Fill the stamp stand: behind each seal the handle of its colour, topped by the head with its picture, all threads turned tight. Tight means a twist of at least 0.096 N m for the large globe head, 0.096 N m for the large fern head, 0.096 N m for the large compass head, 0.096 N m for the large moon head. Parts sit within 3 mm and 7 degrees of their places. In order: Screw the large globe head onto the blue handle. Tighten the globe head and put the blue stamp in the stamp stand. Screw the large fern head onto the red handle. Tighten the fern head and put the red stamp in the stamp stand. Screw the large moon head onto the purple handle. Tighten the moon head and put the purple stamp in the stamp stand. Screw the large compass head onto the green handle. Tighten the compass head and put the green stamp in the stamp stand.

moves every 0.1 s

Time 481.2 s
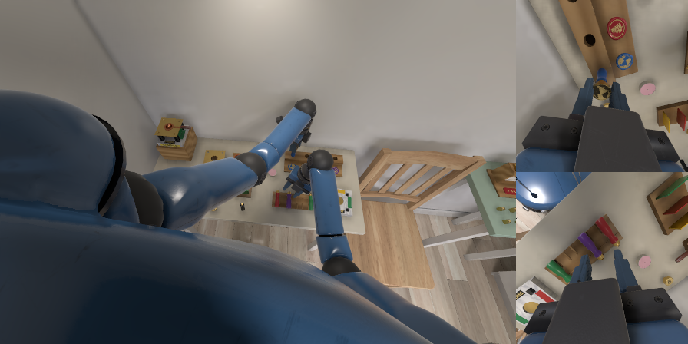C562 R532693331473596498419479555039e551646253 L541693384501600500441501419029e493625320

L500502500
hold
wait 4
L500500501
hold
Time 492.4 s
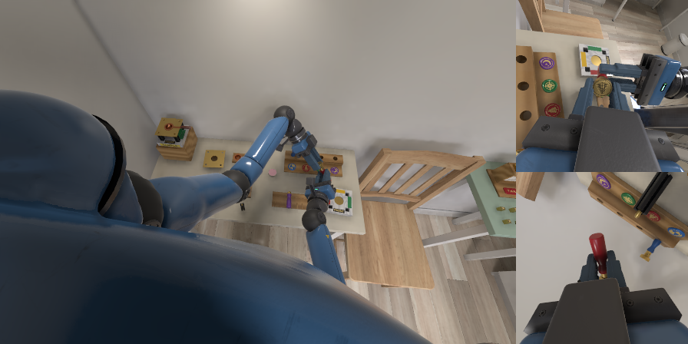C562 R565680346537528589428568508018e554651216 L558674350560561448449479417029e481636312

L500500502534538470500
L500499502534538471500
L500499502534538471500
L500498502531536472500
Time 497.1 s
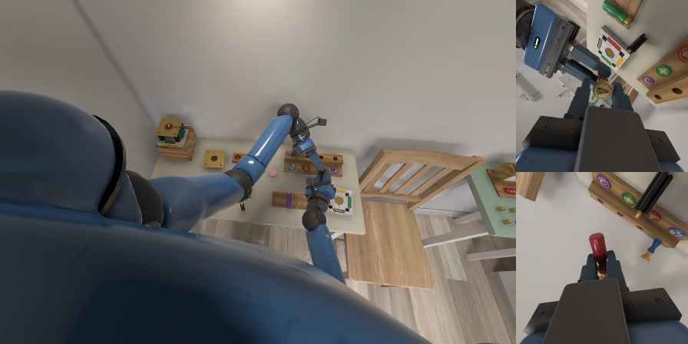C562 R565680346537528589428568508018e554651216 L559673349556565449509557582037e483635312

hold
hold
hold
L500499499
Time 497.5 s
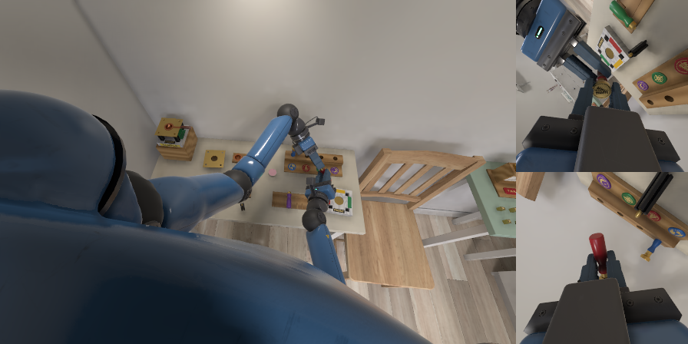C562 R565679346537528589428568508018e554651216 L559673350557565449497563577029e482635312

L500499499505506496500
L500499499518521484500
L500499499529534474500
L500499500533538471500
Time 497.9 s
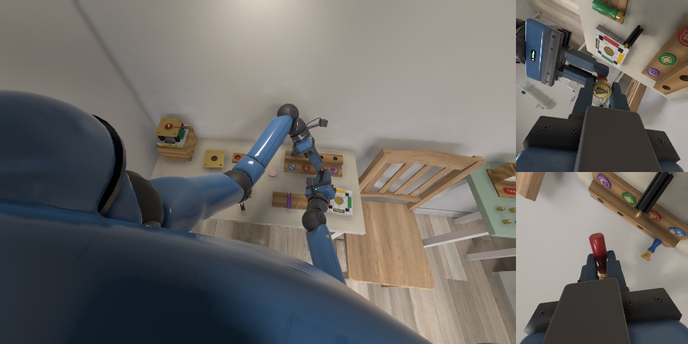C562 R565679346537528589427568509018e554651216 L559673350557565449532539586029e482635312

L500499500533538471500
L500499500533539470500
L500500499534539470500
L499500499534538470500
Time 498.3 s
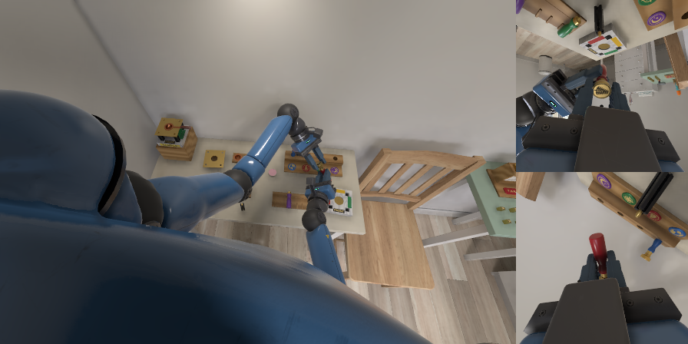C562 R565679346537528589427568509018e554651216 L559673350557565449579474555029e482635312

L499499499533538471500
L500499499533539471500
L500499499534539471500
L500500500534538470500
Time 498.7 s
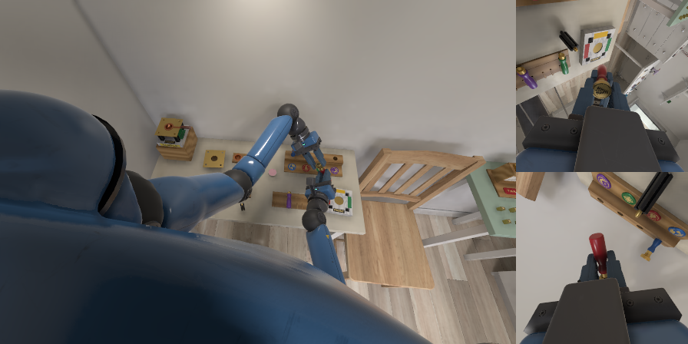C562 R565679346537528589427568509018e554651216 L559673350557565449572431492029e483635312

L500500499534538470500
L500499499534538471500
L500499499534539471500
L500500499534539470500
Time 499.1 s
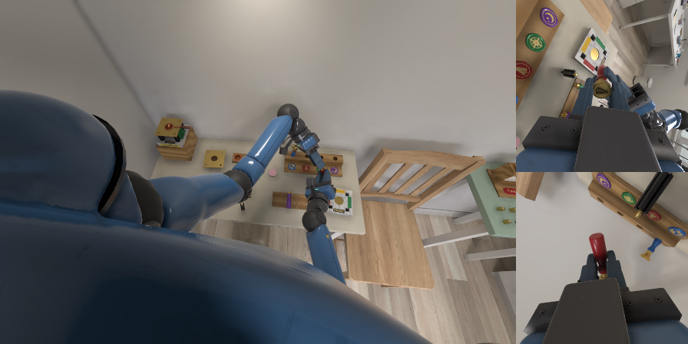C562 R565679346536527589427568509018e554651216 L559673349557565449504436423029e483635312

L500500500534538470500
L499500500534538471500
L500499500534538471500
L500500499534538470500
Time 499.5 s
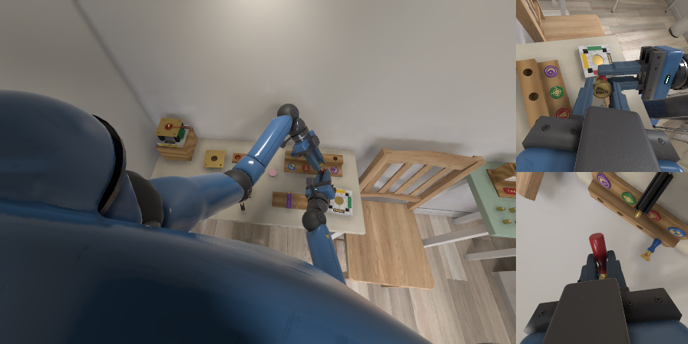C562 R565679346536528589428568508018e554651216 L559673349557565449445484418029e483635312

L500500499534538470500
L500500499534538470500
L500499500528532475500
L500499500515517487500
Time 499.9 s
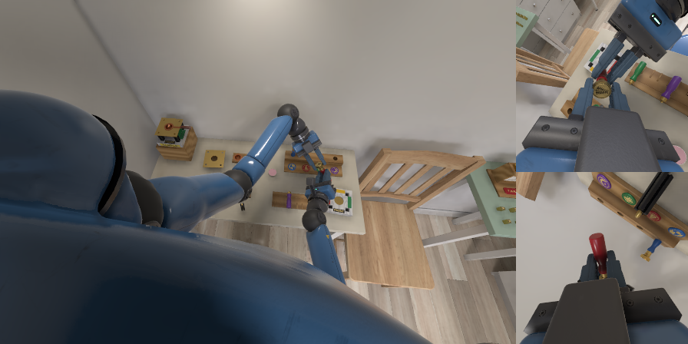C562 R565679346536528589428569508018e554651216 L559673349557565449418547469029e483635312

L500499500505505496500
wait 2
L500500499500500500510
L500500499500500500508
hold
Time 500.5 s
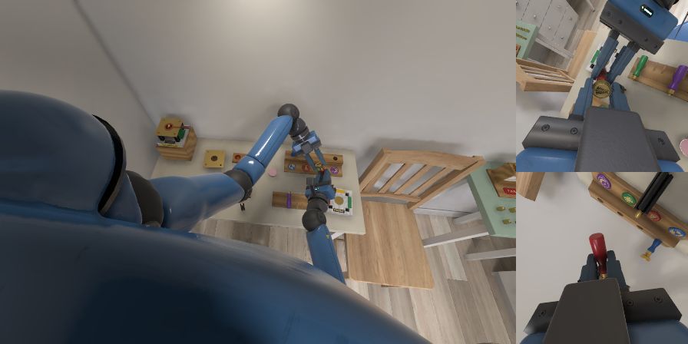C562 R565679346537528589428568509018e554651216 L559673349556565449419555481029e483635312

hold
hold
hold
L500499500494494504500
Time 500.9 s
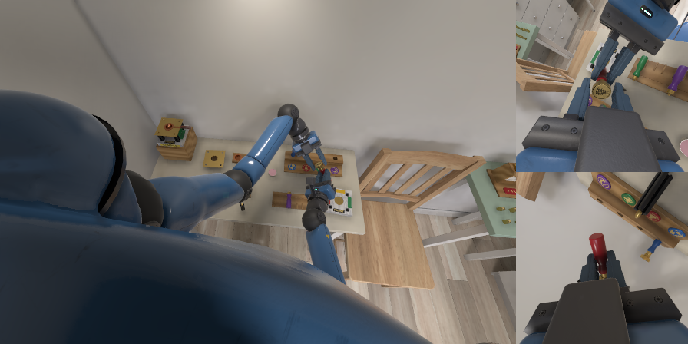C562 R565680346537528589428568508018e554651216 L559673349556565449419555481037e483635312

L500499500481479516500
L499499500471467526500
L500500500468462529500
L500500500467461530500
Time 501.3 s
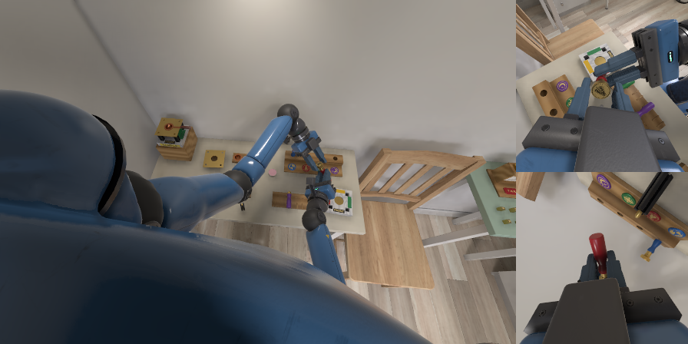C562 R565680346537528589428568508018e553651216 L559673349557565450432503427037e482636312

L500499499466462530500
L500499500466462529500
L500500500467462529500
L500500500467462530500
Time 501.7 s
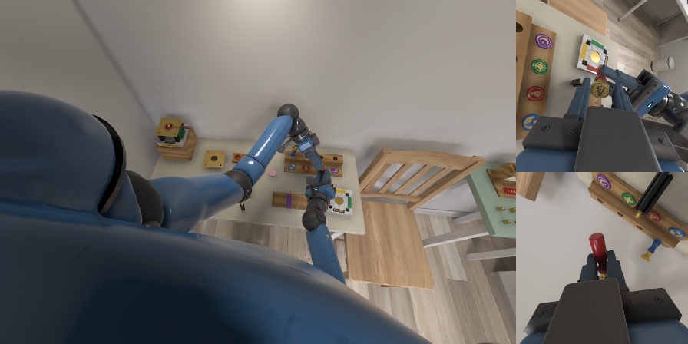C562 R565680346537528589428568508018e553651216 L559673349557565449484449416037e482636312

L500499499466461530500
L500499499466461529500
L500500500466462529500
L500500500466462529500
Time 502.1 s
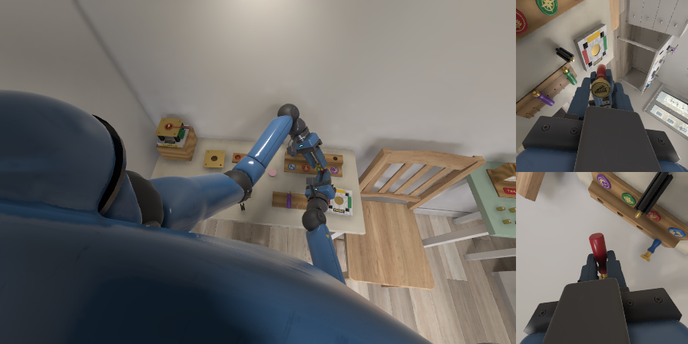C562 R565680346537528589428568508018e554651216 L559673349557565449553424462037e483635312

L500500500467461530500
L500500500467461530500
L500499500466462529500
L499499499466462529500
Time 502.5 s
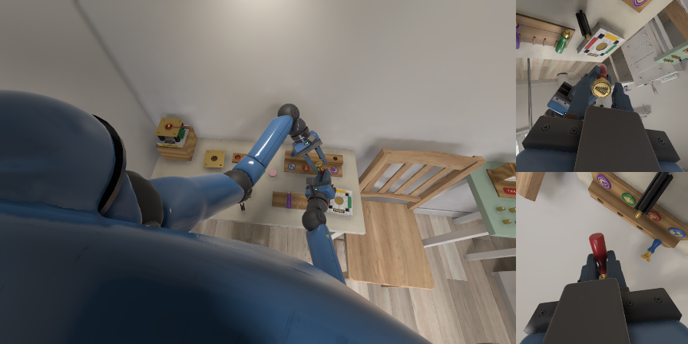C562 R565680346537528589428568508018e553651216 L559673349556565449582465545037e483635312

L499500500466462529500
L500500500467461529500
L500499500467461529500
L500500499466462530500
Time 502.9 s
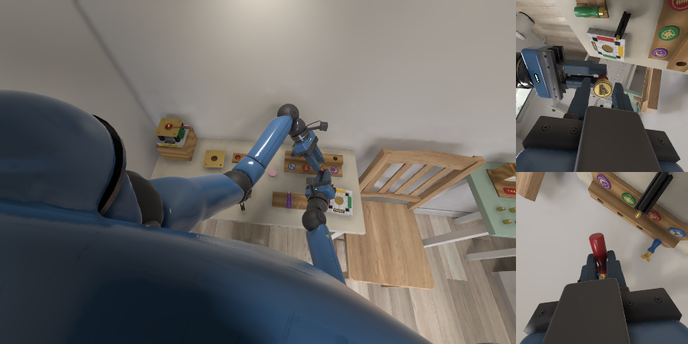C562 R565680346537528589428568508018e554651216 L559673349557565450542530586037e482636311

L500500500466462530500
L500499500472468525488
L500499500485482513500
hold
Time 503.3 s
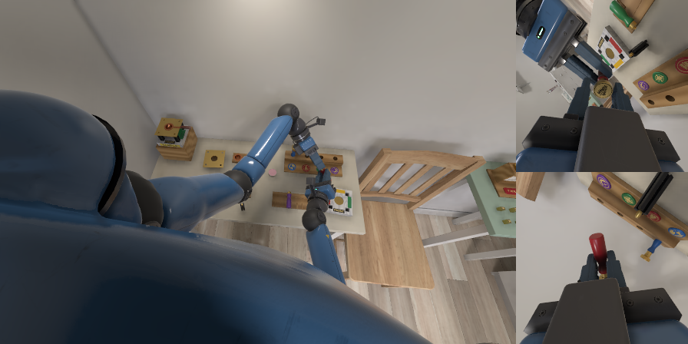C562 R565680346537528589428568508018e553651216 L559673349557565449497563578037e482635312

hold
hold
hold
L500500499505506495500
L500500499518521484500
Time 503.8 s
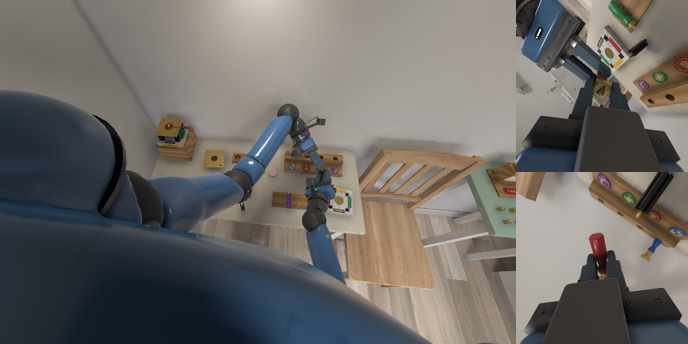C562 R565679346537528589428568509018e554651216 L559673349557565450501560580029e482636312

L500499499529534474500
L500499499533539471500
L500499499533539471500
L500499499533539471500
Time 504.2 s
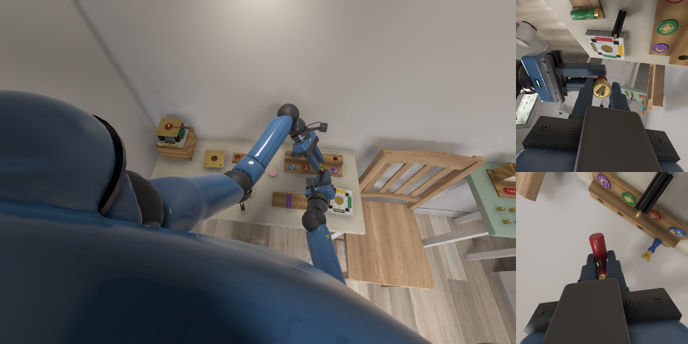C562 R565679346537528589427568509018e554651216 L559673349557565450561507579029e482636312

L500500499533539470500
L500500499533539470500
L500499499534538471500
L500499499534538471500
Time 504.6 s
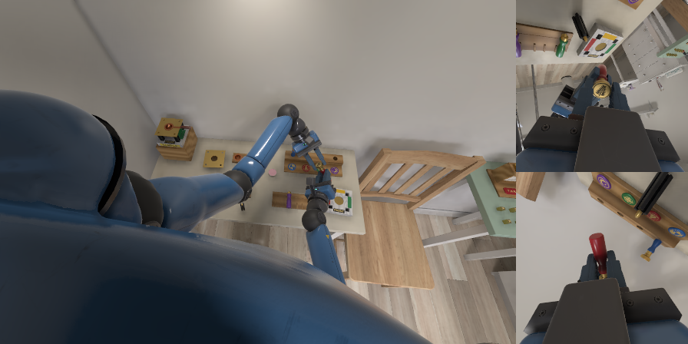C562 R565679346537528589427568509018e554651216 L559673349557565450581446521029e482636311

L500499499533539471500
L500500499533539471500
L500500499534539471500
L500500499534539470500
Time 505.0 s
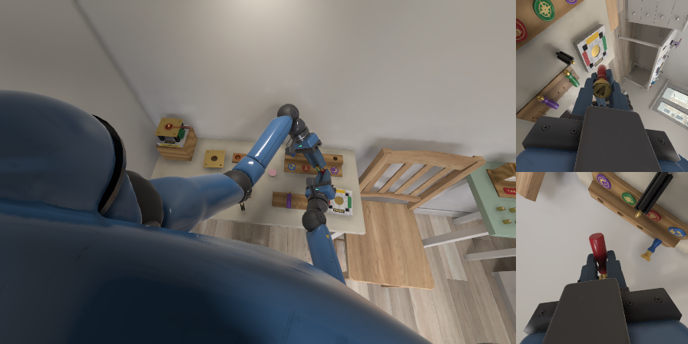C562 R565679346537528589427568509018e554651216 L559673349557565450540425448029e482636312

L500500499534539470500
L500499499534538471500
L500499499534538471500
L501500499534539471500
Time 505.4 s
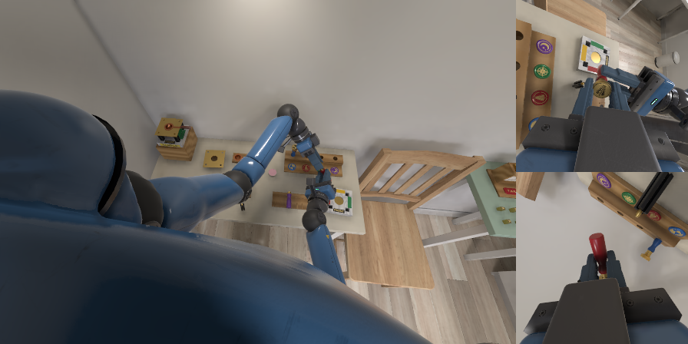C562 R565679346536527589427568509018e554651216 L559673349557565450477454414029e482636312

L501500499533539471500
L500500499534538471500
L500499499534538470500
L500499499533539470500
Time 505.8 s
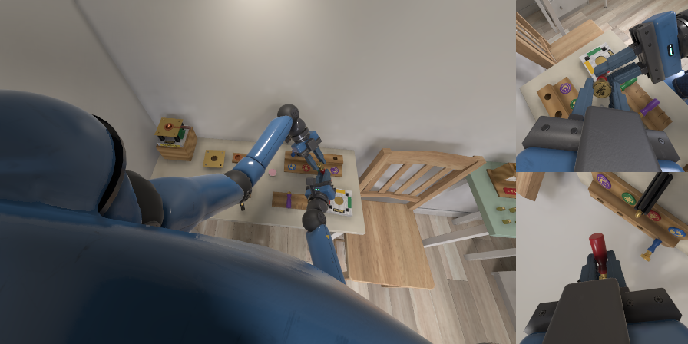C562 R565679346537528589428568509018e554651215 L559673349557565450421526445029e482636311

L500499499528533475500
L500500499515517487500
L500500499504505496500
hold
